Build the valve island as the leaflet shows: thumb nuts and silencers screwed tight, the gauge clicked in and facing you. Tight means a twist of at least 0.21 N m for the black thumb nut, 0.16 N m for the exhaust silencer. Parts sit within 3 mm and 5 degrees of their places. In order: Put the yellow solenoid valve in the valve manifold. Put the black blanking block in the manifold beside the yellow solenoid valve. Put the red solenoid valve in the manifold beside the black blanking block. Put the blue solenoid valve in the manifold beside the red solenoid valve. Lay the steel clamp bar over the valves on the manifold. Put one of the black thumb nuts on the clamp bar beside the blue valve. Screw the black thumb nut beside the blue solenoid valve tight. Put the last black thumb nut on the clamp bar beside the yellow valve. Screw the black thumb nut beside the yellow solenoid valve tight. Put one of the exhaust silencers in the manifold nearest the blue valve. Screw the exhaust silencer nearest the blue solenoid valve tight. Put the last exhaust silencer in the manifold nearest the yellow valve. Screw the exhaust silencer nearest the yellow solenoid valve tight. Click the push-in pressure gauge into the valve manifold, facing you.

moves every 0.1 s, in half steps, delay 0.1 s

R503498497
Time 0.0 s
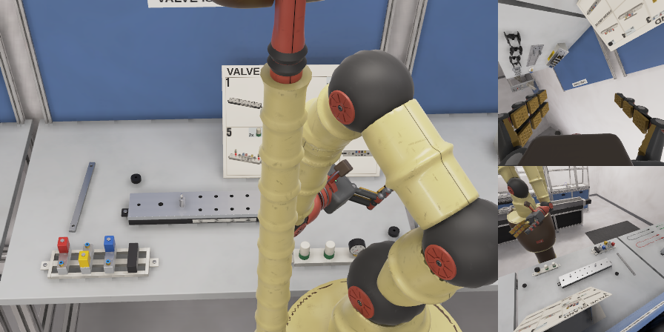C545 R565754511567515573435463567132e541646431

B503502500
B512508500
B521514500
B525517500
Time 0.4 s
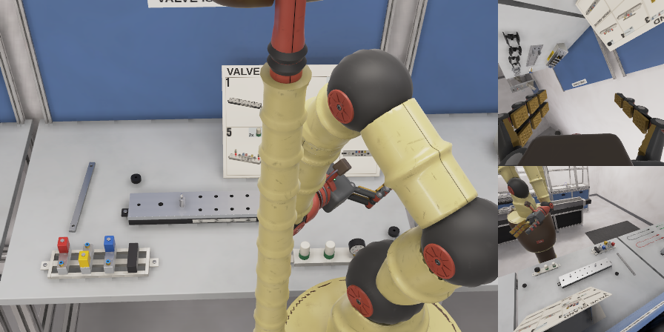C545 R562753514567515573435463567132e538646435

B521515500
B512509500
R508494491
hold
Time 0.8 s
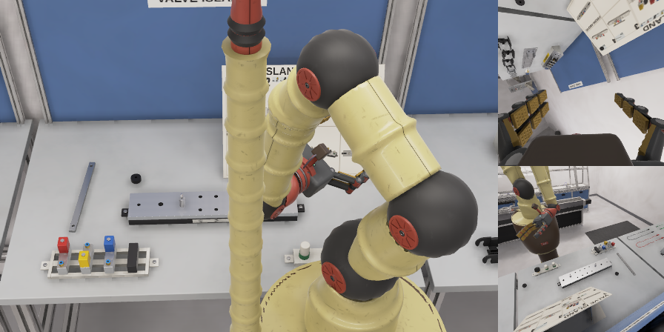C545 R556754521567515573435464567132e533645439

hold
hold
hold
hold
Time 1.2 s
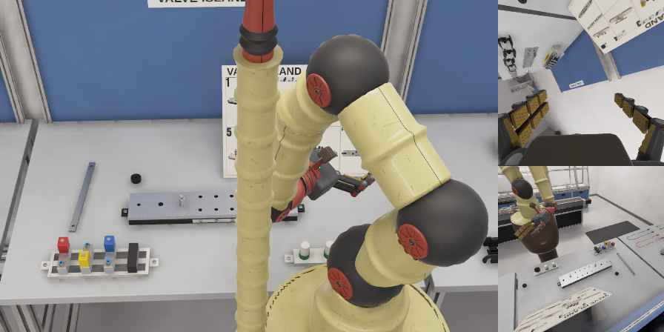C545 R557754520567515573435463567132e533646440

hold
hold
hold
hold
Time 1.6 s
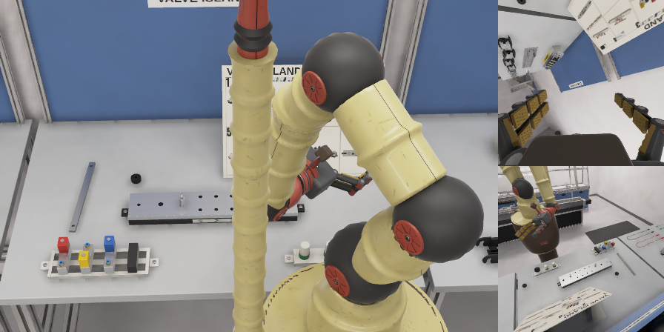C545 R557754520567515573435463567132e533646440

R496496502499504502460
R485496508498510506500
R460494516494520513500
R432490521489530522500
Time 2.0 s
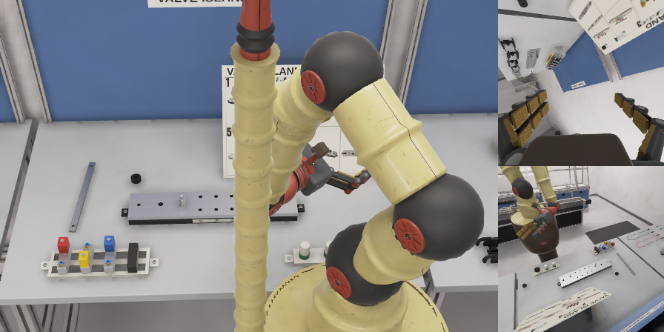C545 R553753522571519568442462572132e531645441

R399490520483534530500
R375490515479532537500
R364490506479526540500
R362490499479520540500
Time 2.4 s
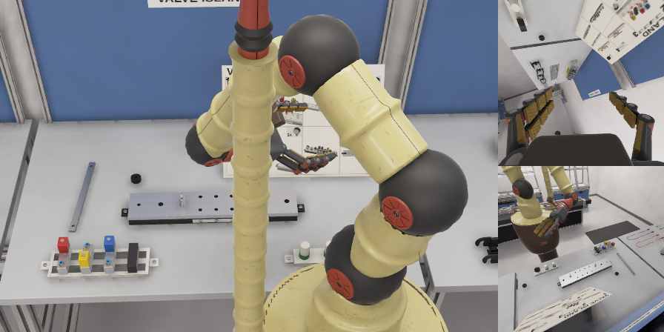C545 R529752526577544546469462587107e523641445

R363492495479514537500
R362492490479512537500
R361492488482508537500
R360492486483506535500e466502513
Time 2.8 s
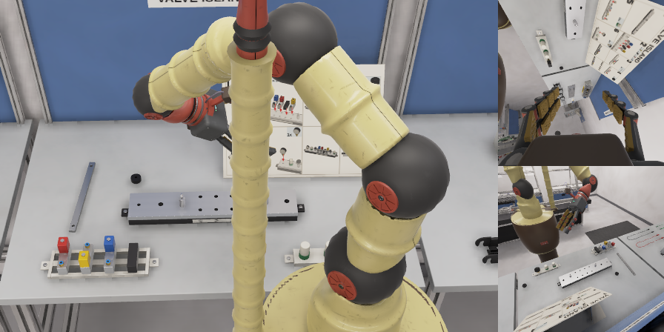C545 R500751524567568532486469594092e516639448

R362492483483504535500e464506514
R362492480482502534500e463508516
R362490478483500535500e463508516
R362492475483500535500e460510516
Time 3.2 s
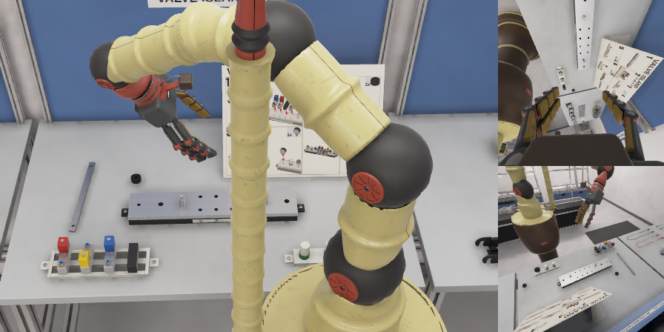C545 R471750521550584521495478597092e509640450

R363492473483500535500e460512516
R361492472484498534500e457516516
R363492470484496534500e459518515
R364492466484496534500e457520514
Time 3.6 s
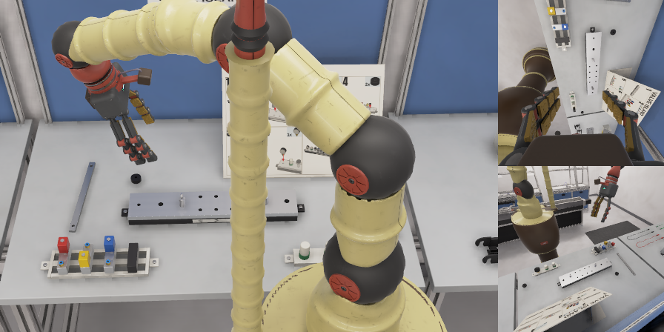C545 R442749516529595512498488599092e502642452

R365492465486494535500e458520512
R369492463487494534500e458522512
R385490466488496529500e463522510
R410492471489496525500e467522511
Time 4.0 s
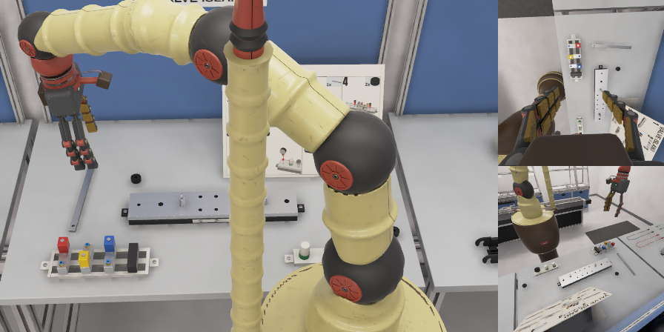C545 R415748509509600503496497600092e494646454

R443494481493496518500e477516509
R473494488497498510500e486510507
R492494494e490508505
R501496496499500504500e492508506
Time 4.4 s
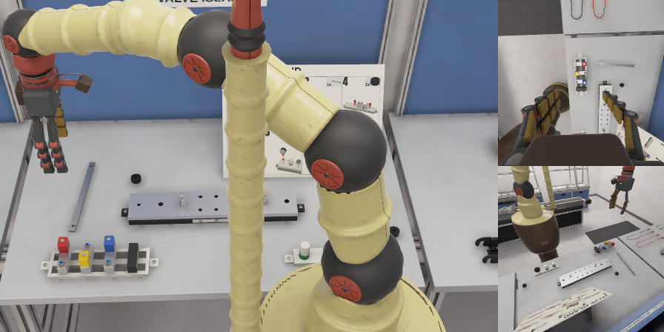C545 R406748507501600500495500600092e492647454

Re492508506
hold
hold
hold
R505494497
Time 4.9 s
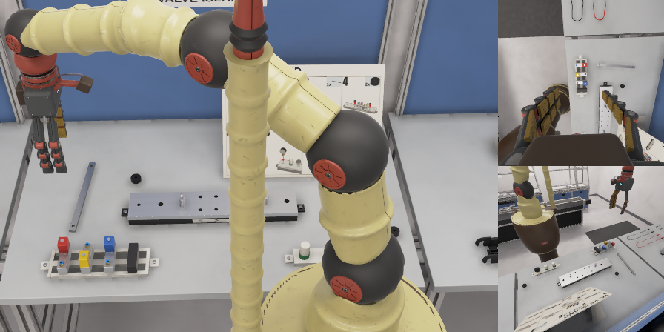C545 R406748507500600500495500600092e492647454

hold
hold
hold
R503496497
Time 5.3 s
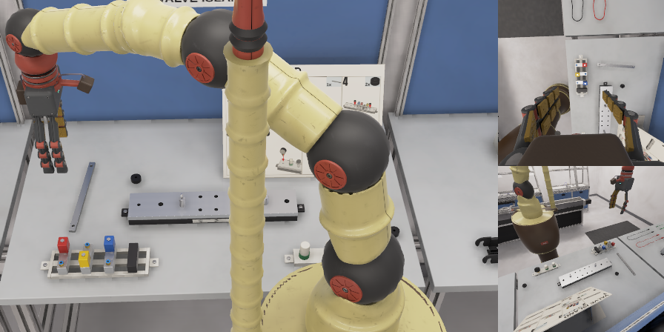C545 R406748507500600500495500600092e493646454

hold
hold
R504502498e490518505
R504512498e489526507
R504524498e488538505
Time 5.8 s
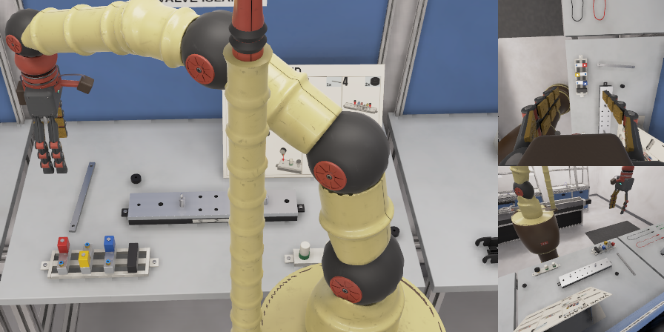C545 R407749507500600500495500600092e493648454

R501528498e488544505
R503538497e489552504
R503546497e489556504
R504554495e488560505
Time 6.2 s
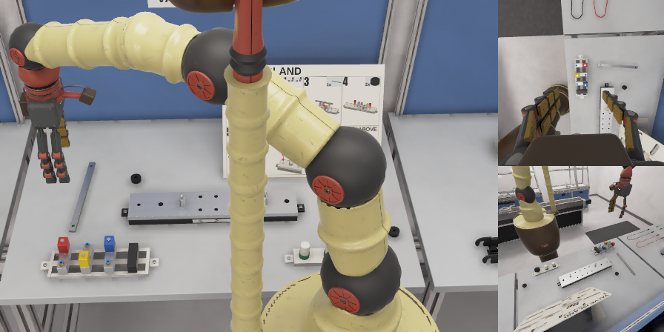C545 R406758507500600500495500600092e493657454

R504556498e488560505
R504550498e488558505
R504544498e489556507
R503542497e490556505
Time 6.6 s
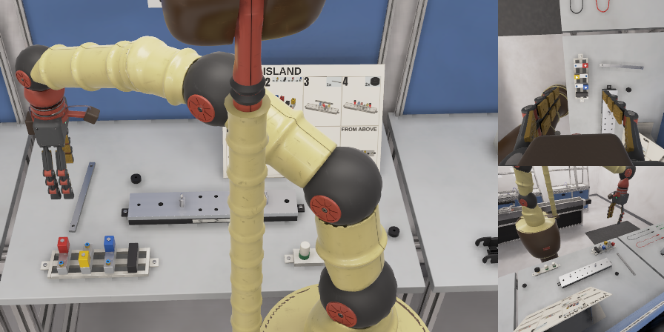C545 R406769507500600500495500600092e493667454

R503542497e489556504
R503542497e489556504
R503542497e490554505
R504544498e489554507
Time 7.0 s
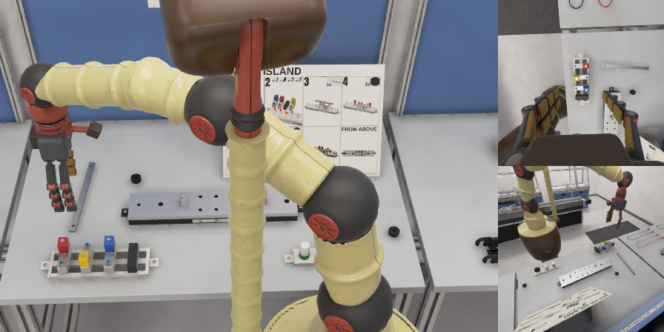C545 R406779506500600500495500600092e493677454

R504542498e489552507
R504538498e490550505
R501538498e489550504
R503538497e488550505
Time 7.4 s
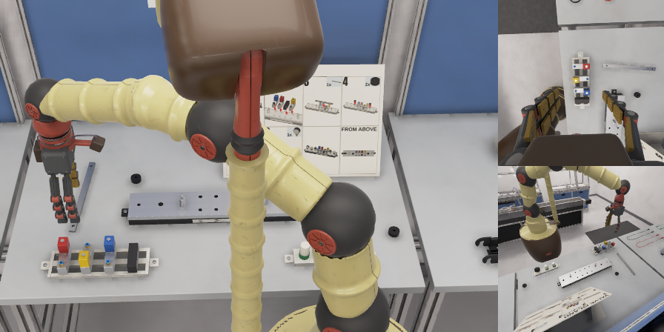C545 R406788507500600500495500600092e493686454

R503538497e489550504
R503538497e490550505
R504538498e490550505
R503538500e490550505
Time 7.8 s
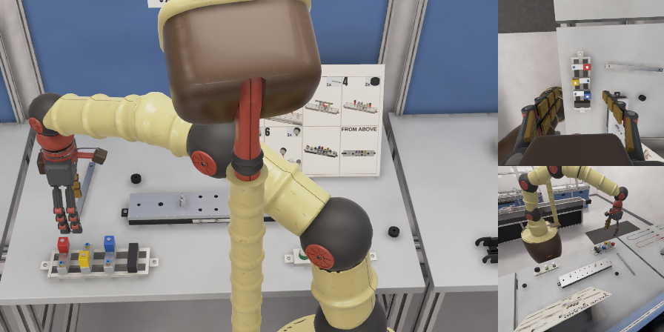C545 R406796506500600500495500600092e492695454

R503536500e490550505
R503538497e490550505
R503538497e490548505
R503534497e490546505
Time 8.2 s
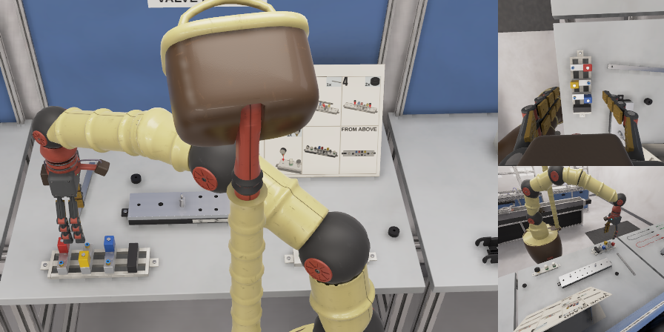C545 R406805507500600500495500600092e492703454

R501534498e490546505
R501534498e490546505
R504536498e490546505
R504532498e492544504
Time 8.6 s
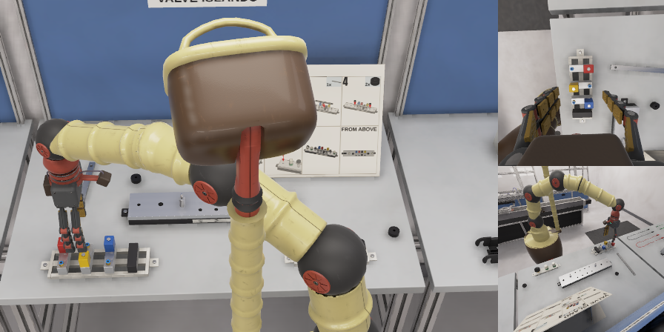C545 R406813507500600500495500600092e492711454

R504526498e492542504
R501514498e492536504
R501506498
hold
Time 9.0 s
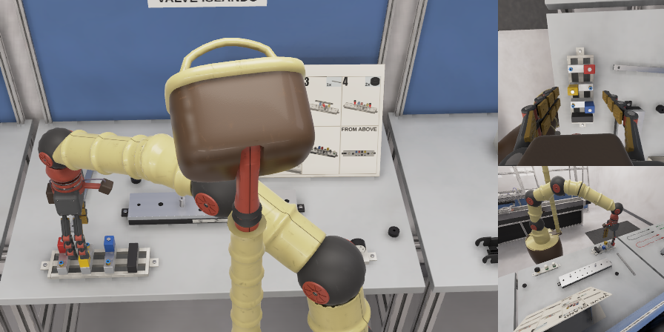C545 R406817507500600500495500600092e493717454

hold
hold
hold
hold
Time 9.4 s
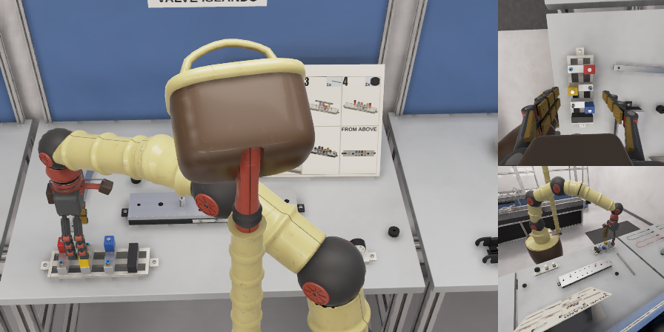C545 R406817507500600500495500600092e493717454

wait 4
R504514498
R507534498501502498500
R507556498
R504562498
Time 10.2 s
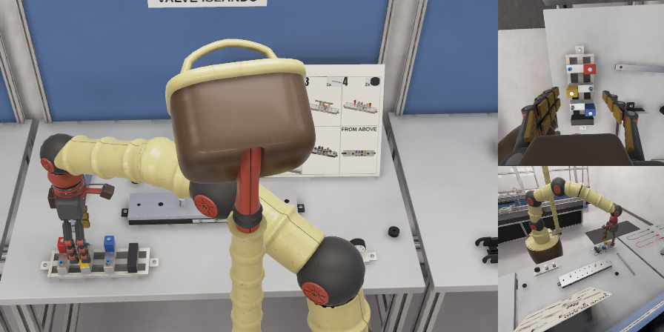C545 R407824507501600500496500600092e491719455

R504558498
R504544498502500501470
R504526498
R504514498
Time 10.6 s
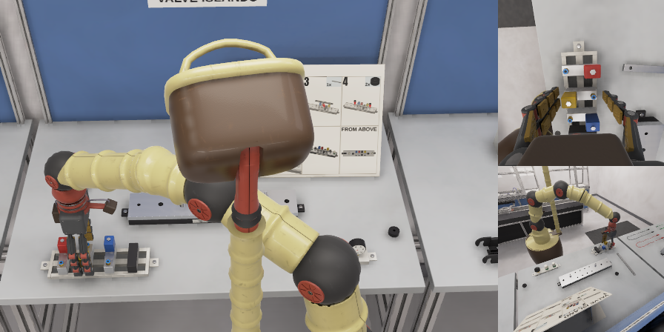C545 R407834507501600500496500600092e489722456

hold
R501500498
hold
hold
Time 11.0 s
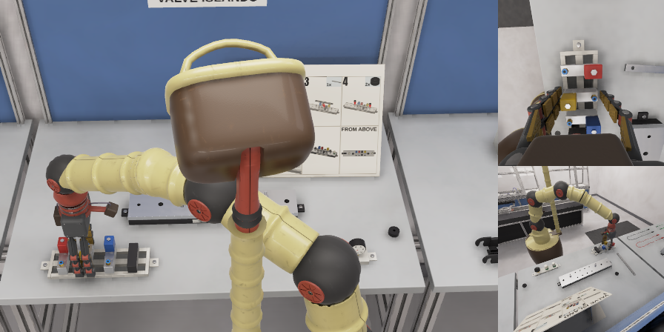C545 R407836507501600501496500600073e489723456

hold
hold
R504486498
R504472498500502500492
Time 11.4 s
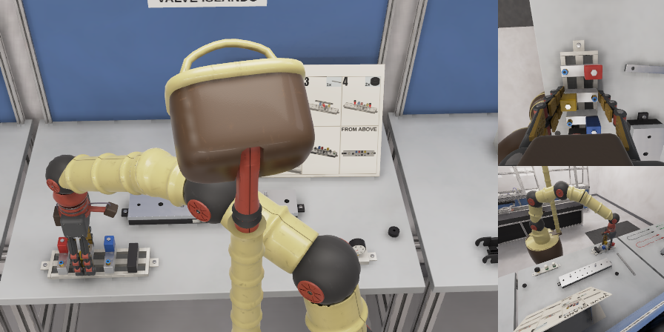C545 R407835507501600500496500600069e489722456

R504442501500506503500
R510418503503514505500
R531404513509542511500
R557414525514572517500
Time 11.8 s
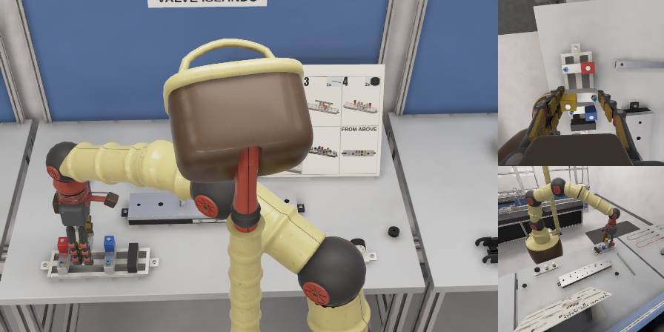C545 R410821508497600504510497599069e496715452

R589444541513592524500
R608476552510598529500
R618500558505602531500
R620506559500602531500e579488478
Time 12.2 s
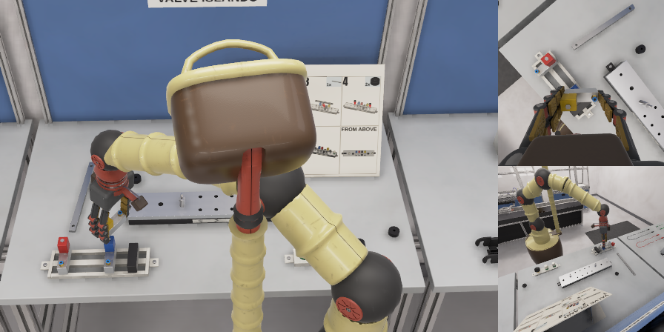C545 R430815518484597518571499570069e517706445

R621508558493602530500
R624508558487600528500
R624506558482600524500
R624508558478600520500
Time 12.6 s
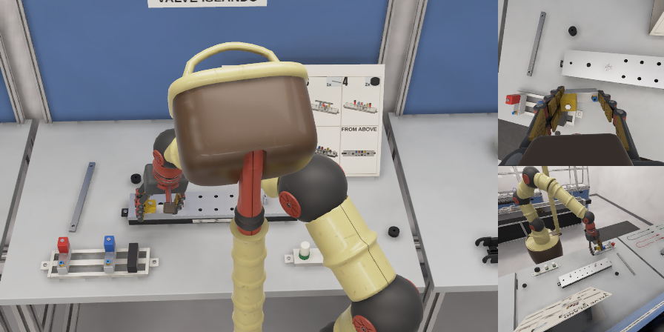C545 R455817530479595524598521505069e530704442

R624510558474602515500
R624508558470602511500
R624508555468602504500
R623508556467602499500
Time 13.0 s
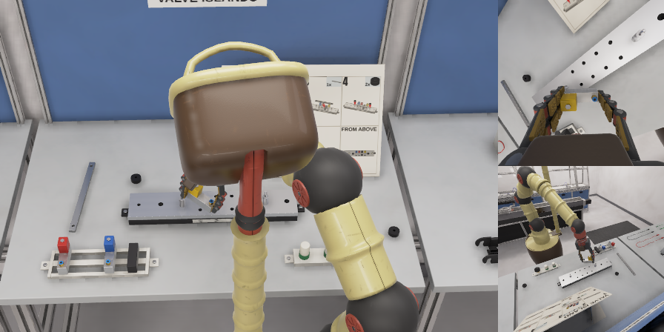C545 R480820542485597517572523435069e534704447

R614510551467602493500
R599512544471598488500
R569514530478578486500
R540514515486552488500
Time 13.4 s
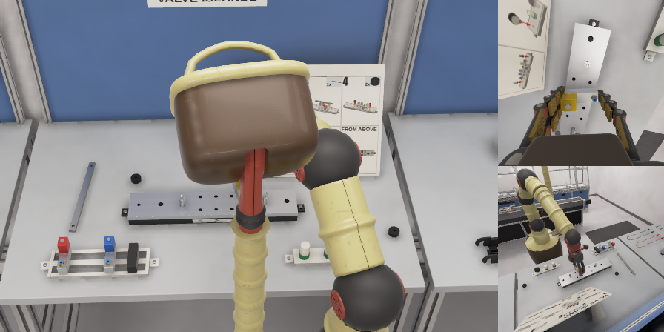C545 R500823551497600502515502401069e534706461

R517510504495526493500
R507506498
R503500497500500500500
hold
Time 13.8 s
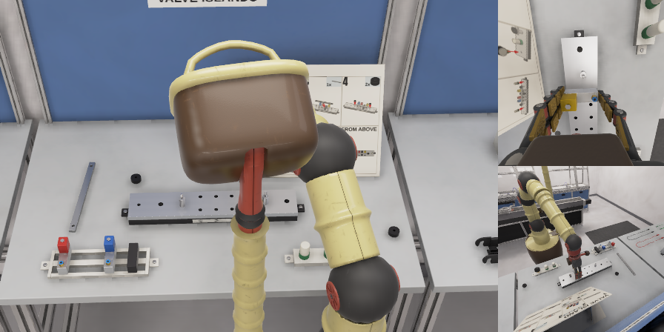C545 R502825551500600500504500400069e533708463

hold
hold
hold
hold
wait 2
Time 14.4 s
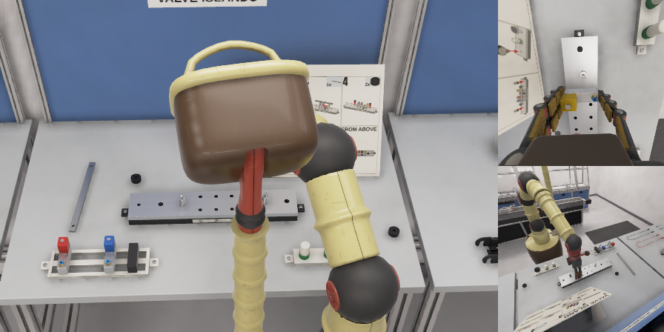C545 R502825552500600500504500400069e533708463

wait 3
R500498494
R498502493
R498506496
R501508498
R501508498
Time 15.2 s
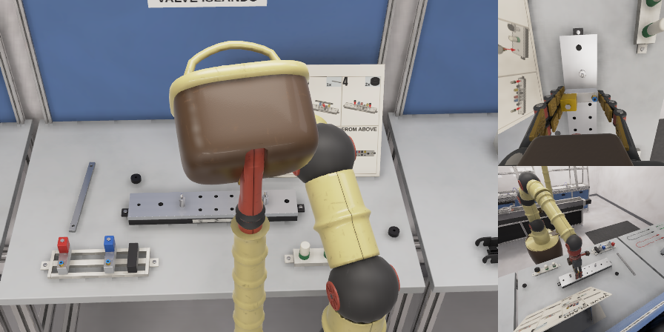C545 R501827551500600499504499400069e533708464

R503508497
R503506497
R503508497
R501508498
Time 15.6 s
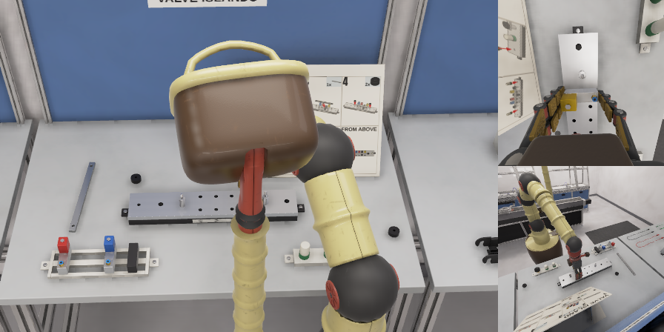C545 R502829551500600500504500400069e532709464

R501508498
R503506500
hold
R501496498
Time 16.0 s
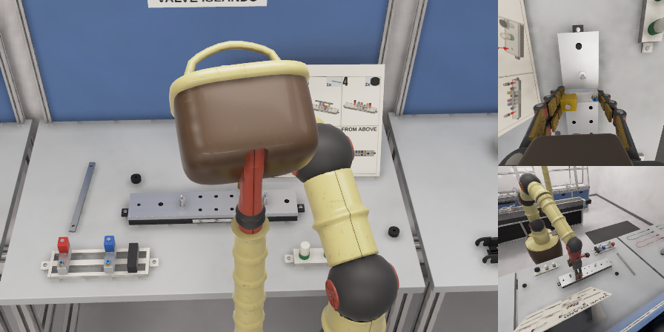C545 R501830551500600500504500400069e532709465

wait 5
R503498497500500500514
R503498497500500500511
hold
hold
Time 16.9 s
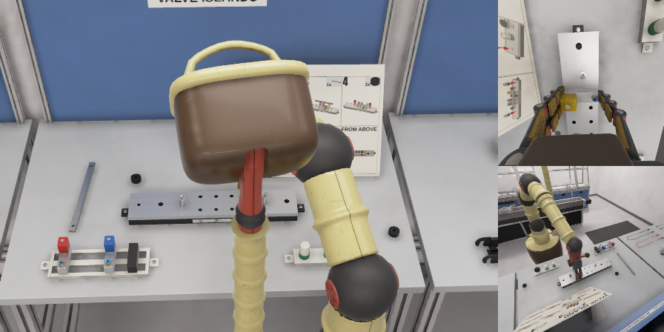C545 R501830551500600500504500400069e532709465

hold
R503496500
hold
hold
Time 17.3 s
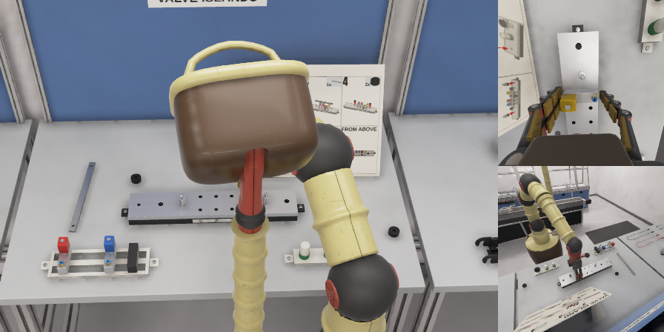C545 R501830551500600499504499400080e532709465

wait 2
R501486498
R503474497
R503448497502498501500
R500428494503496500460
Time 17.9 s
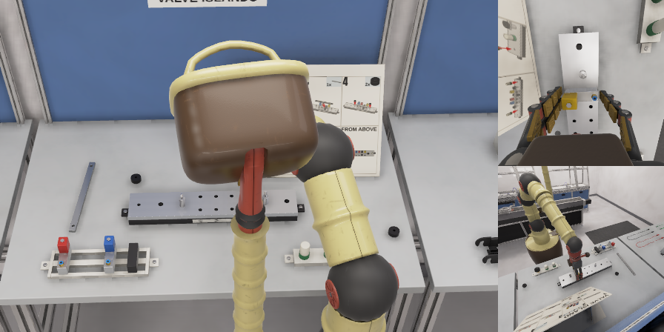C545 R502827551500600499504499400080e533708463

R486428488509484502500
R471450475515470504500
R445476456522456505500
R422492437526444503500
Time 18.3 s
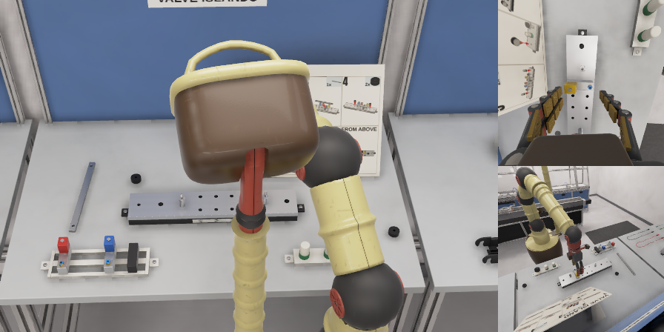C545 R497815548498600507519508402077e535702452

R405500423528438500500
R401502419528438498500
R398504416524440494500
R398504416522440490500
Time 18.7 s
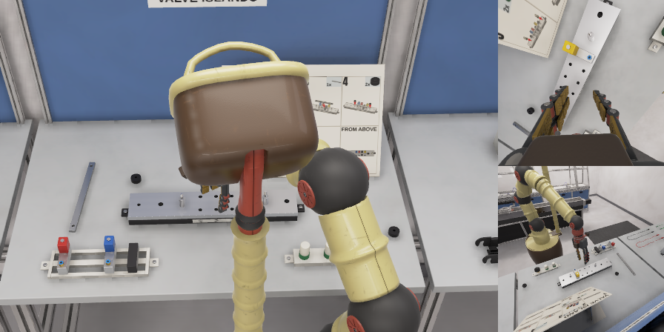C545 R477816533492597525558525422044e535701438

R397504418519440484500
R396504415517440480500
R396502415512442476500
R399502415508442475500
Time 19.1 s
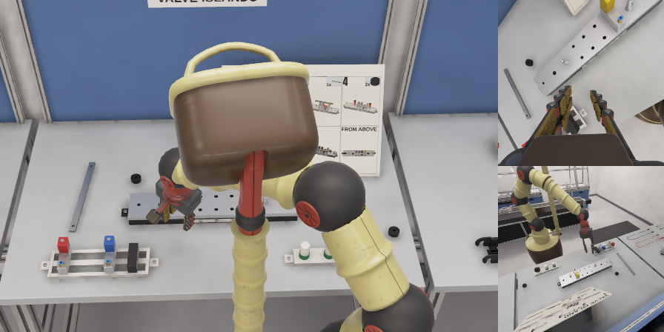C545 R456817516492594534587523457040e530701434

R407504424505442473500
R421506436502446473500
R445510456500458479500
R470510477499472486500
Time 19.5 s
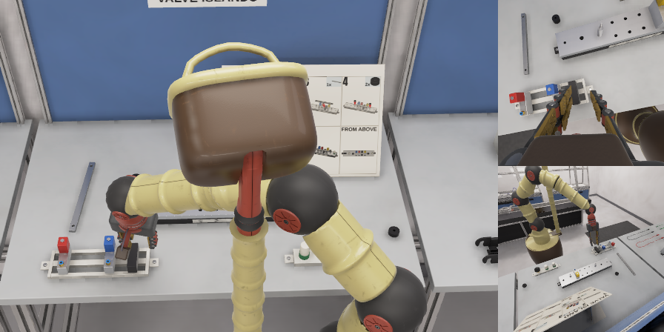C545 R437819502497593535600505495040e520703435

R492508494498486493500
hold
R503500500
R501498498502500501500
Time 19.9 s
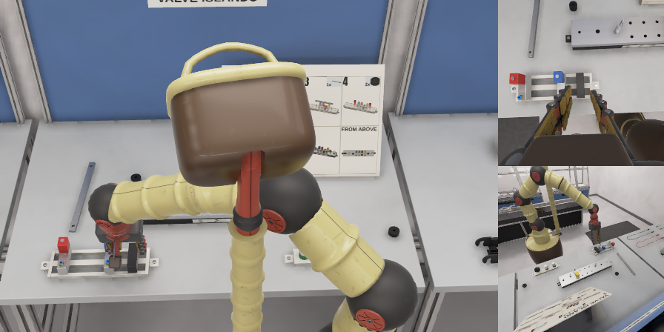C545 R435821500499594534600500504040e517703435

hold
hold
R500510503
R501524508
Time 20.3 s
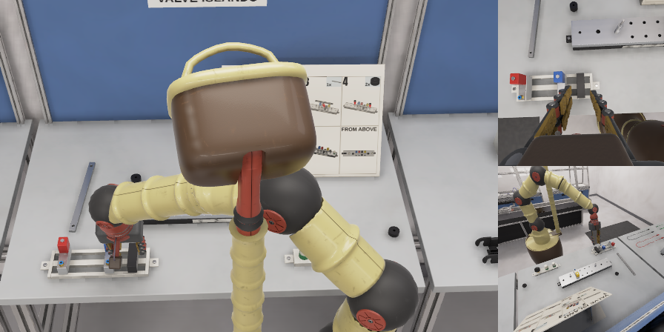C545 R434821500498594535600500504040e517704436

R501542514
R499546517
R500542516
R501532511500500500474
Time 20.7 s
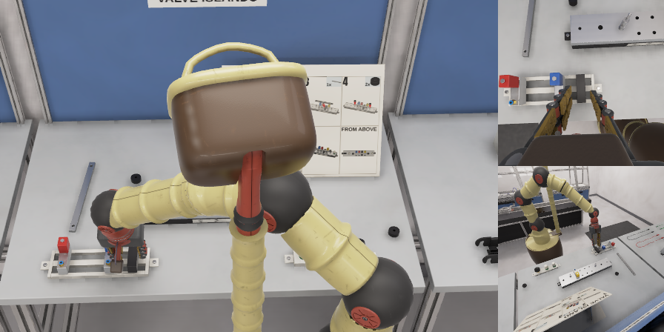C545 R434830504499594535600500504040e512707439

R503518505
R503510503
hold
hold
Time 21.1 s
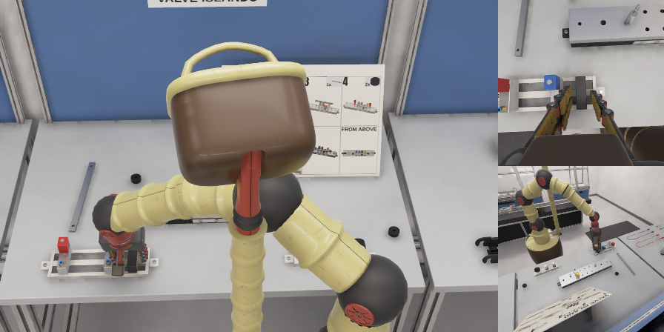C545 R434834505499594535600500504039e510709440

hold
hold
R501496498
hold
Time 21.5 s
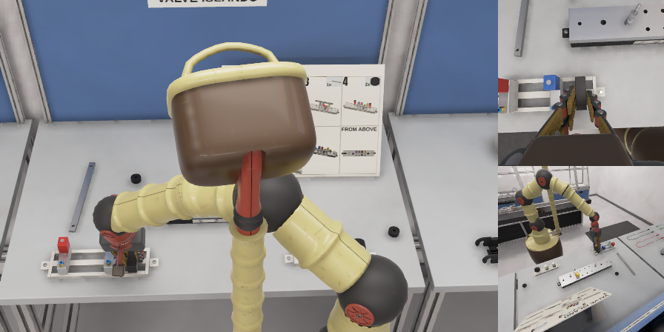C545 R434834505499594535600500504022e510709440

hold
R501486498
R503474500
R507460501
